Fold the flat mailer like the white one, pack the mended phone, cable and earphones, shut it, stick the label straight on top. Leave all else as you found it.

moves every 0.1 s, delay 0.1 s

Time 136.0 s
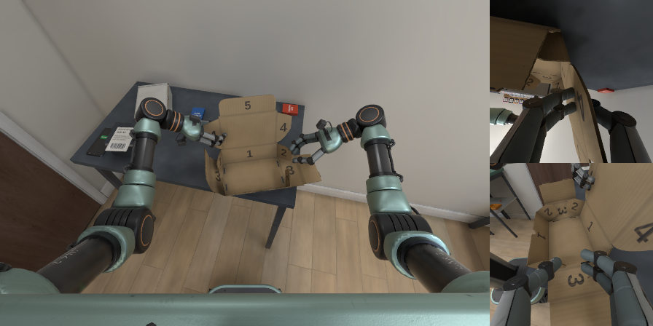C555 R544640360419558495498506600028t500477646i512522647m488522647e582612284 L481636375580558515478506597000t500515643i512499644m488502643e436613288 E500555

R504500499502500501500
hold
hold
hold
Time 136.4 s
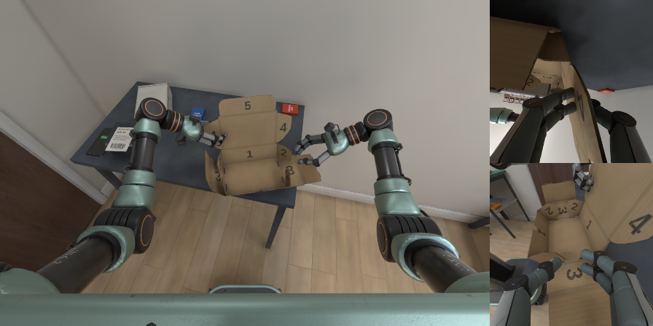C555 R547641360417556496498503600028t500477646i512522647m488522647e584612283 L481636375580558514478506597000t500515643i512499644m488502643e436613288 E500555

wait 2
R498500498
hold
R499499499
hold
L500499498
R500500499t500492500i500508500m500508500
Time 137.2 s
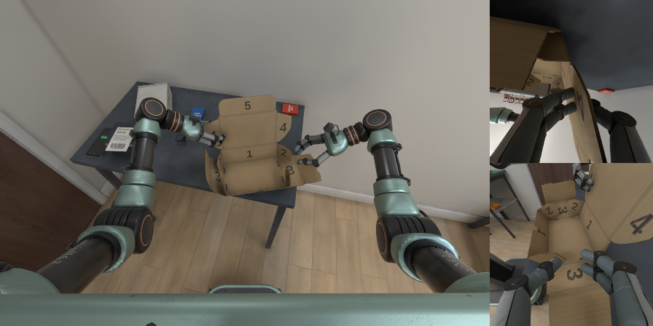C555 R547641360417556496498503600028t500477646i512522647m488522647e584612283 L480636375580558514478506597000t500515643i512499644m488502643e436613288 E500555

R500503499t500484500i500516500m500516500
R500505499500499501500t500477500i500523500m500523500
R500505499t500474500i500526500m500527500
R501505499501500501500t500475499i500528499m500528499 Li500520489m500513493
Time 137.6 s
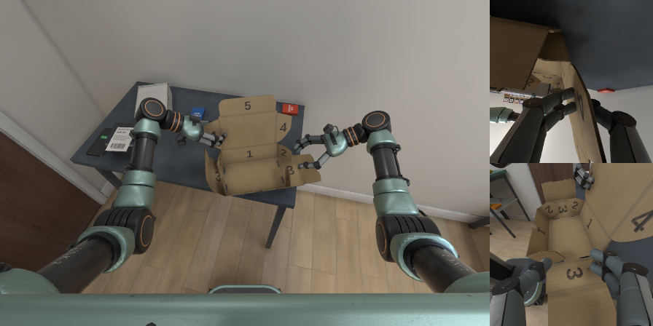C555 R547643360417555496497503600064t500458646i512540647m488540648e584612283 L480636375580558515478506597000t500515643i512499644m488502643e436613288 E500555

R501505499501500501500t500473500i500525500m500528499
R501506499501500501500t500474497i500527496m500527496
R500505500501499501500t500475492i500527490m500526490
R500505500501499501500t500475485i500528485m500527485
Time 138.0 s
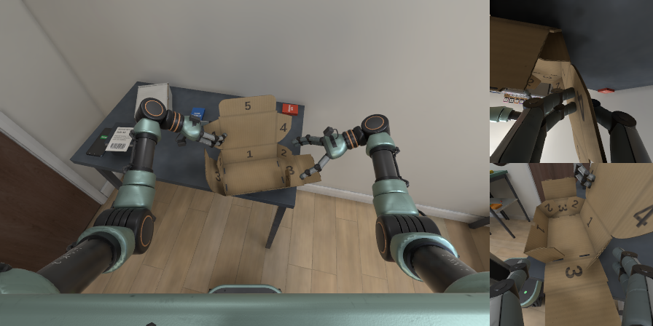C555 R547645360416554496497502600126t500425645i512574646m488575645e584612283 L481636375580558514478506597000t500515643i512499644m488502643e436613288 E500555

R500505499t500478484i500523486m500523486
R501505499501500501500t500484487i500515490
R501505499t500493493m500506495
R501505499500500501500
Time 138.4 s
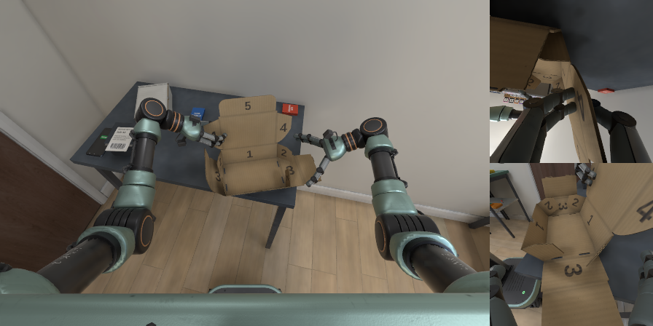C555 R548648360415553496496501600126t500400628i512600631m488601630e584612284 L481636375580558514478506597000t500515643i512499644m488502643e436613288 E500555

R500505500500500501500
R499506500501500503500
R498509500501500504500
R497513499500501506500
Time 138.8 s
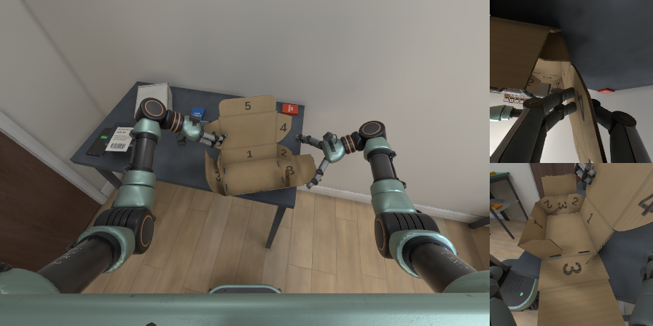C555 R548651360414550496496500600126t500399626i512601629m488601629e583611284 L481636375580558514478506597000t500515643i512499644m488502643e436613288 E500555

R496516500500501508500
R492517500499500508500
R486513499500499506500
R480509497500499503500
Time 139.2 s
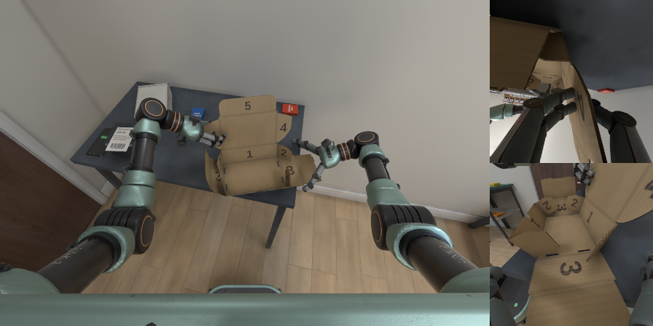C555 R545657361409541496496500600126t500399626i512601629m488601629e582609288 L480636375580558514478506597000t500515643i512499644m488502643e435613288 E500555

R477505495500498501500
R475502494500497500500
R474500495500497500500
R478499496500498500500
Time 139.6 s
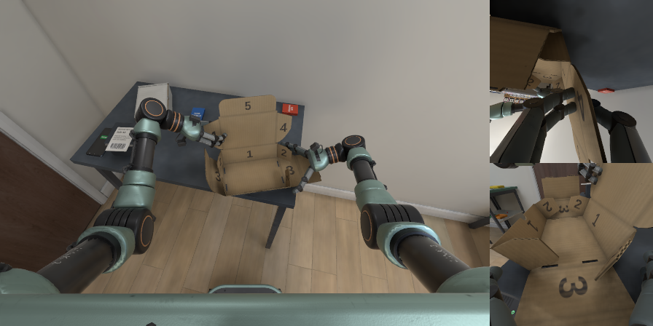C555 R536659359408539493493500600126t500399626i512601629m488601629e577610289 L481636375580558514478506597000t500515643i512499644m488502643e436613288 E500555

R483499497500498500500
R489499497 Lt500478490i500520488
R494499498500499500500
hold
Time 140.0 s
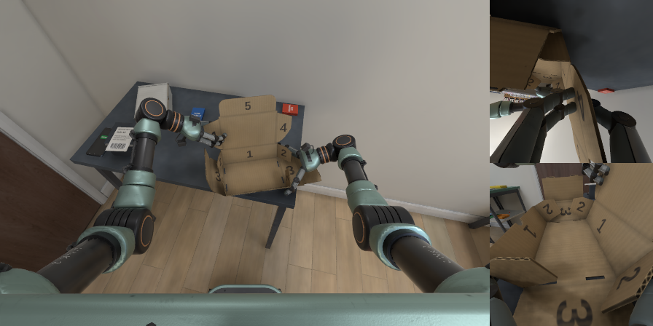C555 R529660358408539491490500600126t500399626i512601629m488601629e573612289 L481636375580558514478506597000t500515643i512499644m488502643e436613288 E500555

hold
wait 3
R501498499
hold
hold
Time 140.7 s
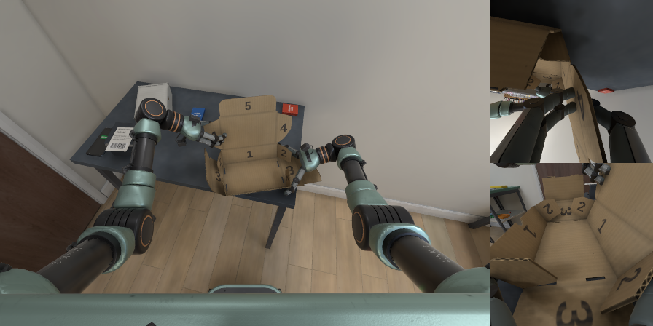C555 R529660358408539491490500599126t500399626i512601629m488601629e573611289 L481636375580558514478506597000t500515643i512499644m488502643e436613288 E500555

hold
R500498499t500508508i500490506m500490506 Lt500489495i500511494m500507496
R501498499t500512510i500487508m500487508 Lt500499500i500501500m500501500
R501497499500499499500t500506505i500487508m500487508 Lt500501500i500499500m500498500
R501497498t500496496i500503498m500489507 Lt500502500i500497500m500497500
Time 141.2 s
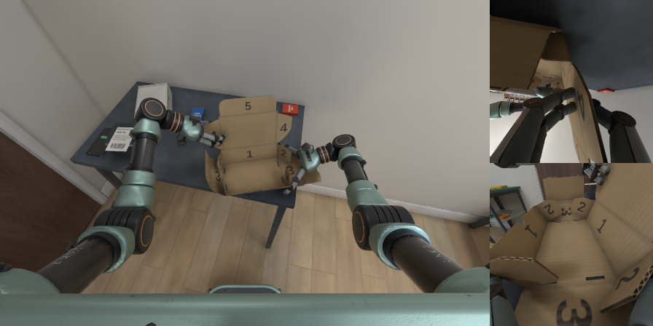C555 R530659359408539491490500599126t500404632i512594634m488593634e573611289 L481636375580558515478506597000t500516644i512499645m488502643e436613288 E500555

R501497498m500488508 Lt500503500i500496500m500496500
R501497498501499500500m500489507 L499498499t500508500i500487500m500486501
R501497499t500506505i500492505m500501499 L495495498t500520501i500478501m500476503
R502498499500499499500i500491505 L489490497t500531500i500468501m500472503
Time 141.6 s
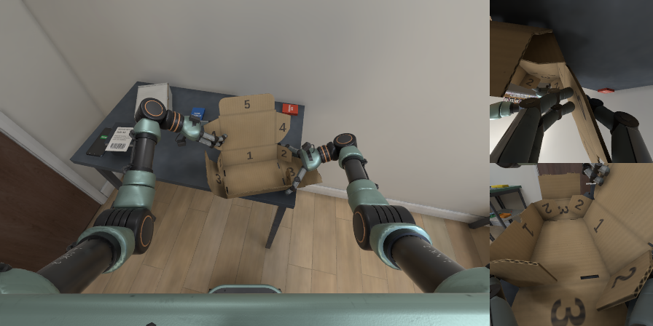C555 R530659358409540489489500599126t500401628i512596632m488580643e573611289 L480636375580558515478506597009t500521644i512493645m488496643e435613288 E500555

R502498499t500507505 L481485495t500540497i500468501m500466502
R501497499t500506504i500494504m500500499 L474481494t500528499i500469501m500466501
R501497499500499500500t500505503i500495503m500498501 L470478494500499500500t500518500i500474500m500470500
R501497499t500505503i500495503m500497502 L470479495498499499500t500507502
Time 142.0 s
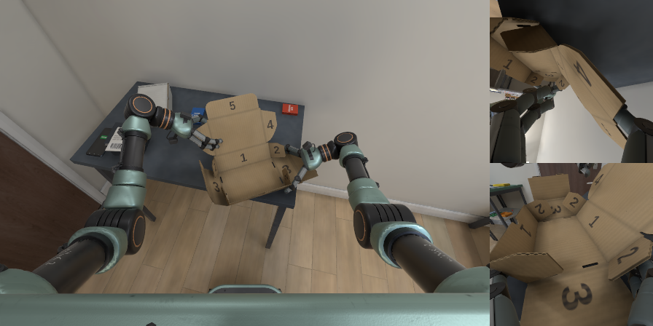C555 R531658358409540489488500599126t500408634i512587638m488583640e573611289 L473631374580558515478506597086t500561644i512456647m488459647e430613287 E500555

Rt500505503i500495502m500497502 L470485498493496498500t500505501
Rt500505503i500496502m500496502 L479493501493496498500
Rt500495498i500504499m500503499
Rt500502503i500497504m500499502 Lt500499500m500499500
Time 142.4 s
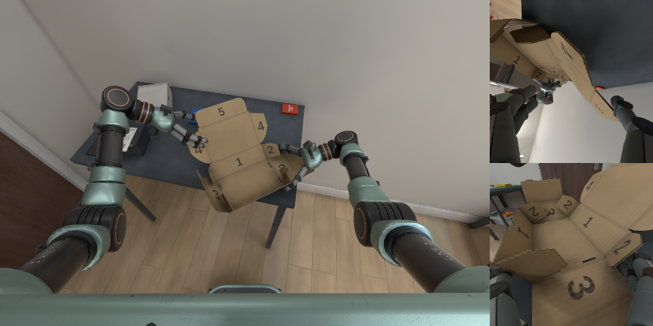C555 R532658359409540488487500599126t500414638i512582641m488580642e574610290 L462625373580558514473513596112t500569645i512440646m488440647e421611288 E500555

Rt500508506i500493505
Rt500511508i500494504m500495503
Rt500503501i500497501m500497501 L500499499
Rt500506502i500494502m500494502
